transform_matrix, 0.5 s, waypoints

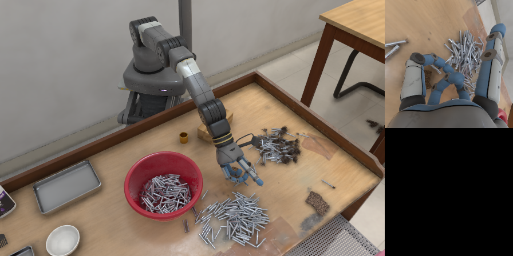R 553 451 32, 50 49 -72, 77 -63 11, 0, tips 0 -18 112, 87 0 116, 0 -6 110, 17 0 79. Camera 1070 422 797, -67 -15 -72, -21 98 -1
matrix: 0.398 0.769 0.501 0.553 0.604 -0.631 0.487 0.451 0.690 0.109 -0.716 0.032; gripper: 0.000; thumb: 0.000 -0.018 0.112; index: 0.087 0.000 0.116; middle: 0.000 -0.006 0.110; ring: 0.017 0.000 0.079

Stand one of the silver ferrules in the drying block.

matrix: 0.149 0.880 0.451 0.499 0.866 -0.336 0.370 0.435 0.477 0.335 -0.812 0.098; thumb: 0.000 -0.017 0.111; index: 0.089 0.000 0.114; middle: 0.000 -0.007 0.109
